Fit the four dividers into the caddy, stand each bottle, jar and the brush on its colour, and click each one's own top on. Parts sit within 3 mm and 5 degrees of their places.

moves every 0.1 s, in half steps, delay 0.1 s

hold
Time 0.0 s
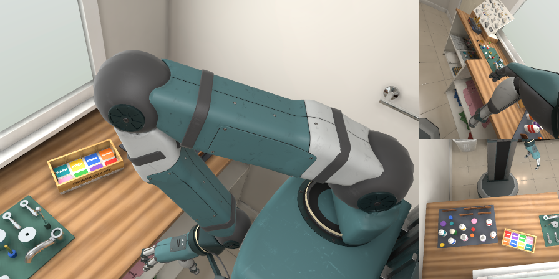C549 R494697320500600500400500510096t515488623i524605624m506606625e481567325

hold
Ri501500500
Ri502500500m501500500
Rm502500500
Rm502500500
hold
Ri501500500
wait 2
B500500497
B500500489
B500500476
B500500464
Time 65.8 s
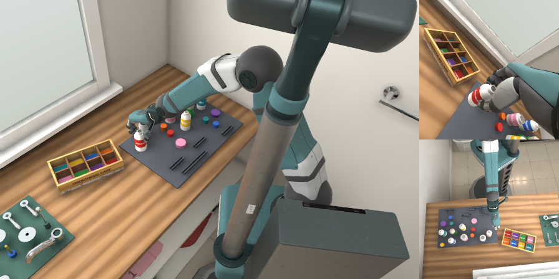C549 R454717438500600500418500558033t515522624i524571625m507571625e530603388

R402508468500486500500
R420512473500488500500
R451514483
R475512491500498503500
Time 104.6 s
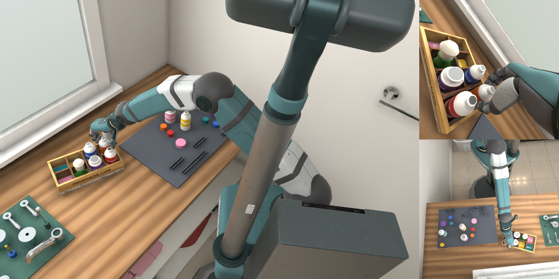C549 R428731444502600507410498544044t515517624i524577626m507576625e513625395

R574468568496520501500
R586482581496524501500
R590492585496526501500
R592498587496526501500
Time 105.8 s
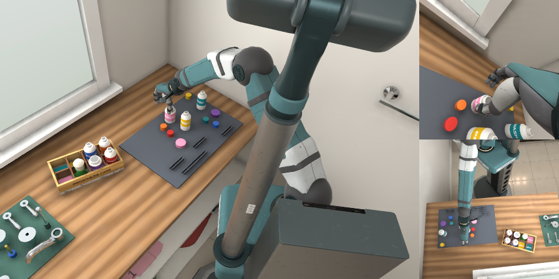C549 R478726490500600500442500582054t515512624i524582626m507582625e536617412

R523514519500506500500
R511510509
hold
hold
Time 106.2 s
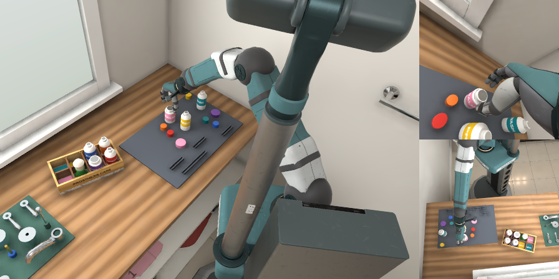C549 R483729494500600500446500584054t515512624i524582626m507582625e538619415

R501500499
hold
R500500500
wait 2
R499516501
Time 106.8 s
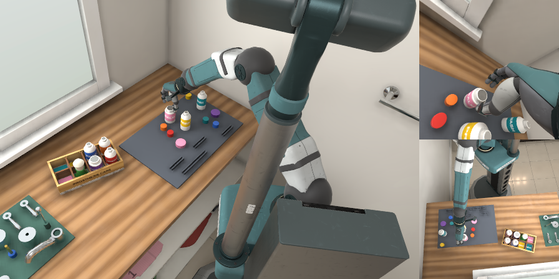C549 R483729494500600500446500584054t515512624i524582626m507582625e538619416

R499532501t500506500i500495500m500495500
R499542501
R499540501i500495500m500495500
R500524500t500504500i500494500m500495500
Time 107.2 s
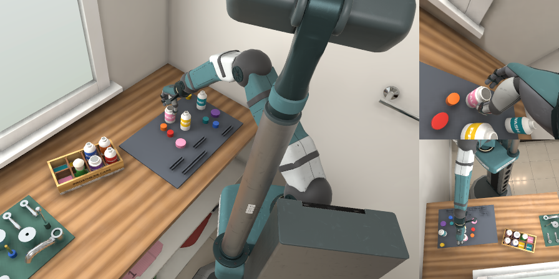C549 R482734495500600500446500584047t515516624i524578626m507579625e537623417

Rt500498500i500494500m500495500
Ri500494500m500495500
R501500499i499499499m500495500
Rm500495500
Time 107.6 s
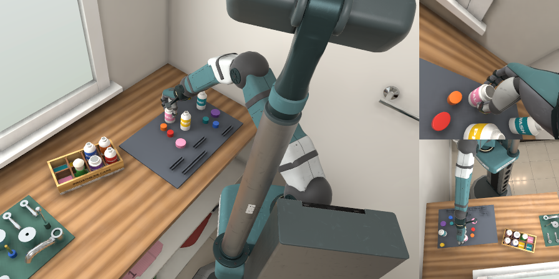C549 R482737495500600500446500584041t515516624i524572626m507573625e536624418

Rm500495500
Rt500504500i500497500m500499499
Rt501509499i500495500m500499499
R500496500t501513498i500493499m500497498
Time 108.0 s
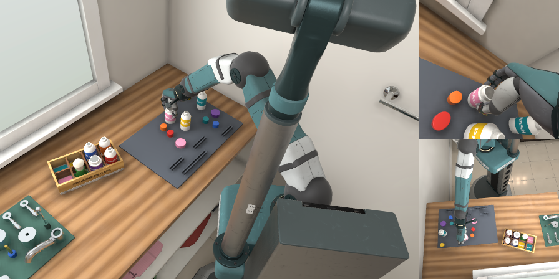C549 R482737495500600500446500584041t515515624i523572625m507569626e536624418

R500472500t501511499
R500442500t500507499i500495499
R500408500t500508499
R496392496
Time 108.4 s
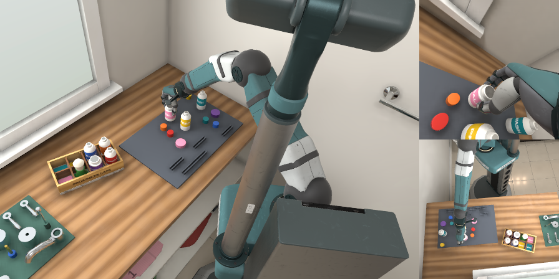C549 R482732495500600500446500584038t515517624i524570625m507570625e537621417

R479390481500496500500t500509499m500496499
R459406459500490500500t501510499i499495499m500495499
R439440437500484500500t501511499
R422474419500480500500i499494499
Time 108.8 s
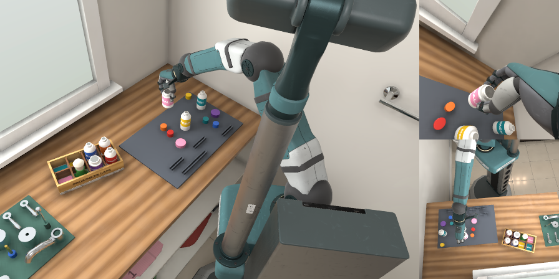C549 R477709489500600500442500582038t515517624i524570625m507570625e540609406

R416494412500478500500
R411498410500478500500
R411500408499478501500
R411500408499480501500
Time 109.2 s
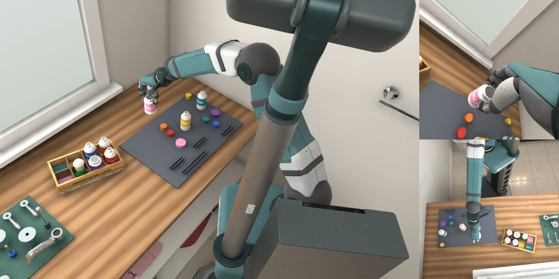C549 R462707474500600501432500573038t515517624i524570625m507570625e535608401

R413500409500480500500
R410498409500478500500
R411500408500478500500
R411500408500480500500
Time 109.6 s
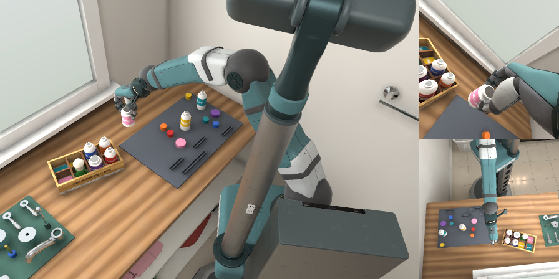C549 R444707456500600500421500562038t515517624i524570625m507570625e528608394

R413498409500480500500
R413498409500480500500
R411500408500480500500
R411500408500480500500
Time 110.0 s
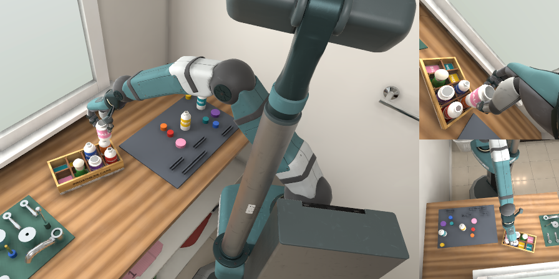C549 R427707438500600500413500549038t515517624i524570625m507570625e520612389

R413498409499482501500
R416502409499482501500
R425518419499484501500
R437536433501486501500
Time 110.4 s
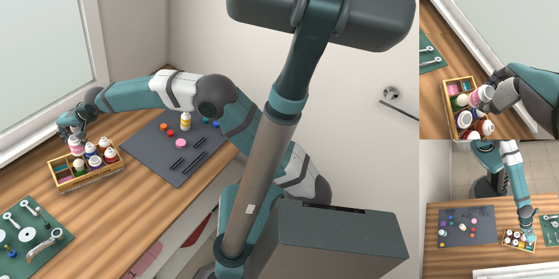C549 R409708420501600500407501537038t515517624i524570625m507570625e511619383

R459554456
R477562475499496501500
R492552488
R497534494
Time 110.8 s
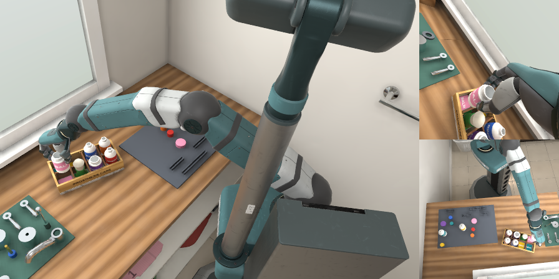C549 R399718410500600500405500531038t515517624i524570625m507570625e504628380

R500516497
hold
hold
hold
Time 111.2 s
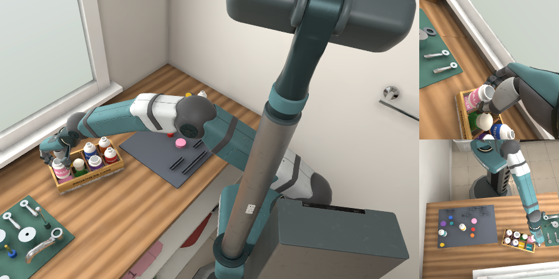C549 R399723410500600500405500531038t515517624i524570625m507570625e503631380

hold
R501500501
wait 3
R500510500
R500524500499502501500
R500538500
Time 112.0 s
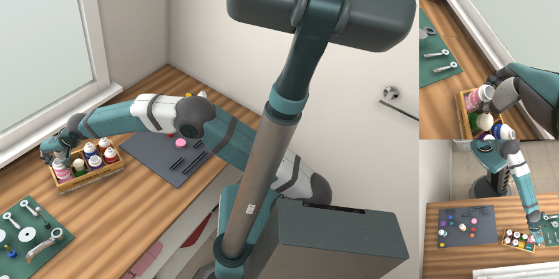C549 R399724410500600500405500531038t515517624i524570625m507570625e503631380

R501546499499502501500
R500544500
R500538500
R501526501
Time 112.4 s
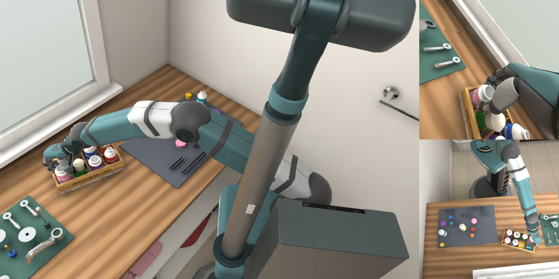C549 R399733410499600499405500532038t515517624i524570625m507570625e501636381

R503518500
hold
R500502500
hold
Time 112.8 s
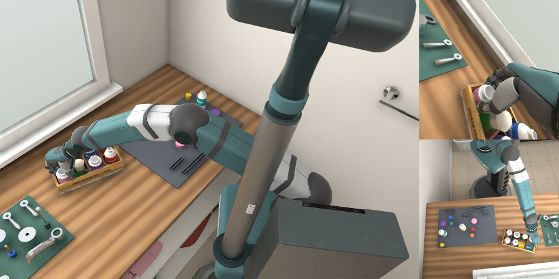C549 R399736410499600499405500532038t515517624i524570625m507570625e500638381

hold
Rt501508499i499496499m500497499
R500498500t500503500i500498500m500499500
R501498499t500499500i500501500m500501500
R504498499t500497500i500503500m500503500
Rt500495500i500505500m500505500
Rt500496500
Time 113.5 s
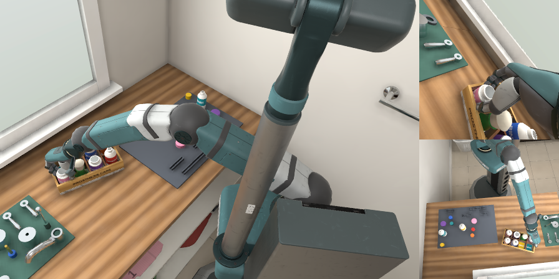C549 R399736410499600499405500532042t515515624i524572625m507572625e500638381

Rt500499500i500504500m500505500
Rt500502500i500503500
Rt500503500
hold
R501494499
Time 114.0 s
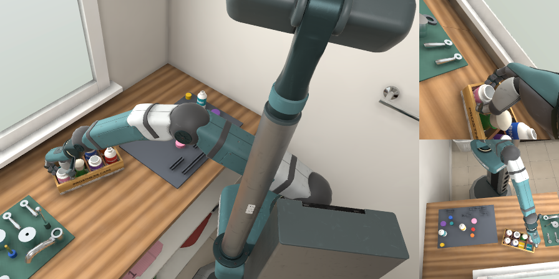C549 R399736410499600499405500532049t515514624i524577625m507578625e500638381

R503470500t500501500
R508442506500502500500t500499500i500502500m499502500
R530424524500504500500
R556428543500508500500
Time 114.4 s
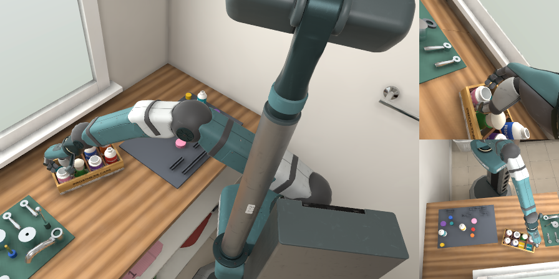C549 R400730410499600499405499533048t515515624i524578625m507578625e502634381

R581452561500514500500
R596480572499516499500
R602496577500518497500
R603500582501518499500
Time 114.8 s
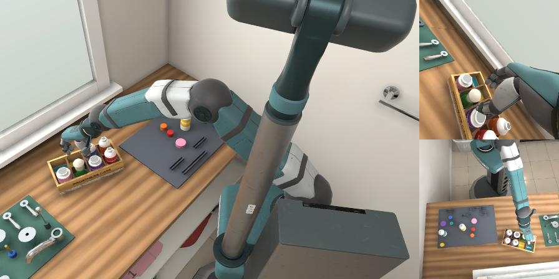C549 R415720421499600499409499541050t515514624i524579625m506580625e511620384

R603500582500520500500
R605500580499520499500
R605502580500520497500
R603500582501520499500
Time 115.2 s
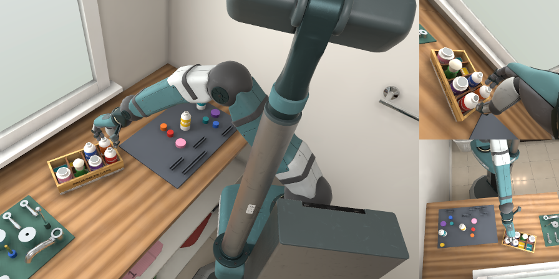C549 R436720437499600499415499553050t515514624i524579625m506580625e521612390

R603500582500522500500
R605500580499522499500
R605500580500522497500
R605500580501522499500
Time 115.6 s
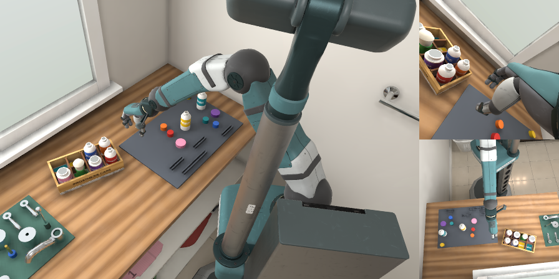C549 R456720452499600500424500565050t515514624i524579625m506580625e530607395

R606500582500524500500
R606500582500524500500
R605500580500524500500
R603500579501524499500
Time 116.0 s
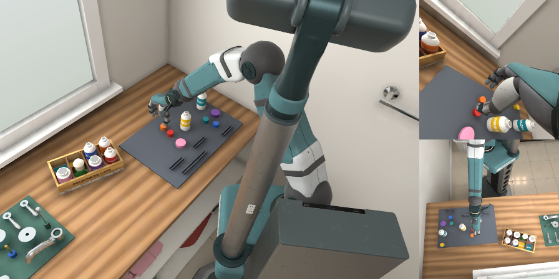C549 R477720468499600500436500577050t515514624i524579625m506580625e539605401

R594504571501520499500
R579512558500516497500
R550516539499510499500
R526516519500506500500
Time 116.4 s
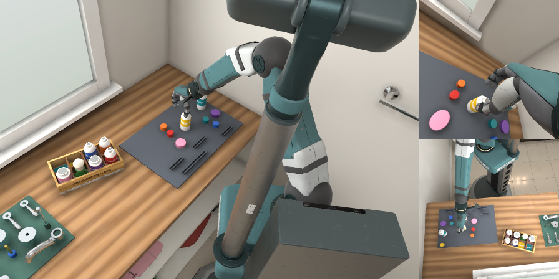C549 R497722483500600500449500586050t515514624i524579625m506580625e546606407

R511512506
R506506503
hold
R501500501
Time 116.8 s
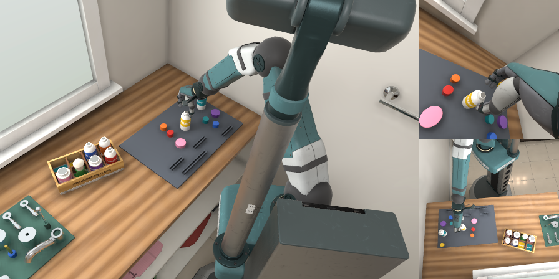C549 R499724484500600500451500587050t515514624i524579625m506580625e546607409

hold
hold
R501520501
R500542503t500506500i500495500m500495500
R500556503
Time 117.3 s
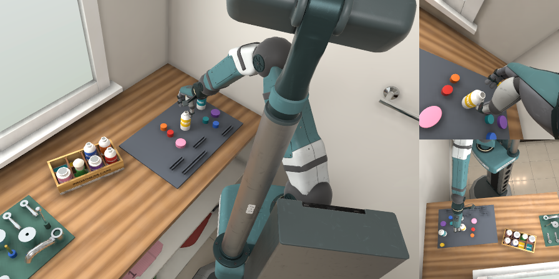C549 R499725485500600500451500587050t515514624i524579625m506580625e546608409

R499552501i500495500m500495500
R500532500t500505500i500495500m500495500
Rt500504500i500495500m500495500
Rt500504500i500495500m500495500
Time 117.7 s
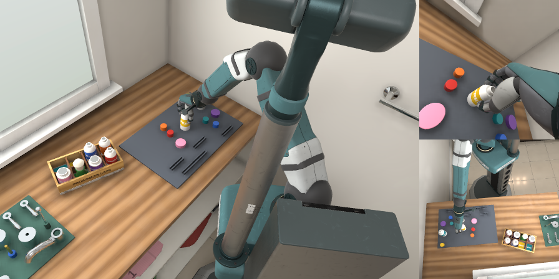C549 R499735485500600500451500587039t515520625i524573625m506574625e544614414

R501500499t500499500i499500500m500495500
Rt500503499i499498499m500499499
Rt501508498i499497499m500498499
Rt501511498i500495499m500498499
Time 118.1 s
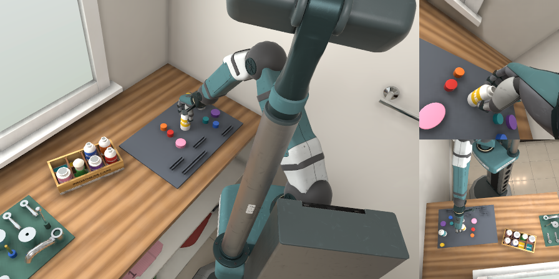C549 R499735485500600500451500587036t515520625i524571625m506570626e544614414

Rt500508499i500496500
R500494500
R500472500
R500442500t501508499m500497499
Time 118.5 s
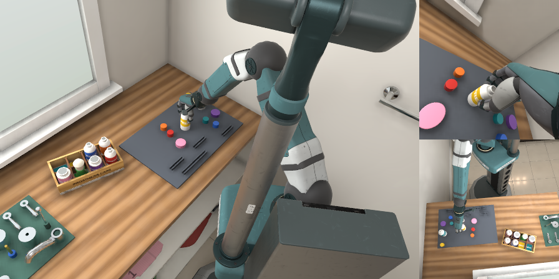C549 R499735485500600500451500587034t515522624i524571626m506571625e544613414

R493410495500498500500i499495499m500496499
R482394489500496500500t501509499
R458398476500492500500t501510498i499494499
R436414461500486500500
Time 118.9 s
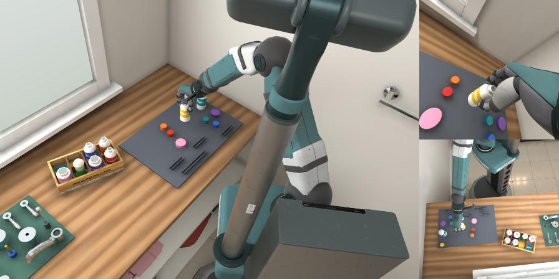C549 R497719484500600500450500586034t515522625i524571626m506571625e547605406

R414442449500480500500
R402468441500478500500
R392486437500478500500
R391496435499478501500
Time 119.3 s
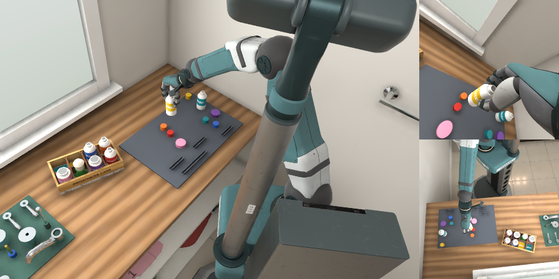C549 R482706475500600501439500579033t515523624i524571626m506571625e545600398

R392500434500478500500
R392502434500478500500
R392498434500478500500
R392500434500480500500
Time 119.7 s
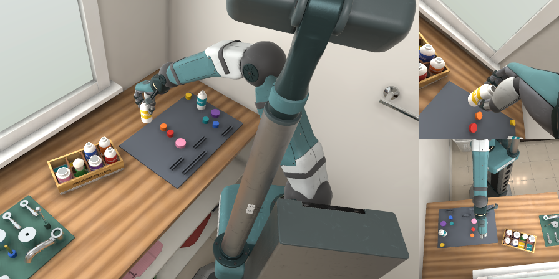C549 R460705462500600500427500569033t515523624i524571626m506571625e536603395

R392500434499480501500
R392500434499480501500
R394498432500480500500
R394500432501482501500
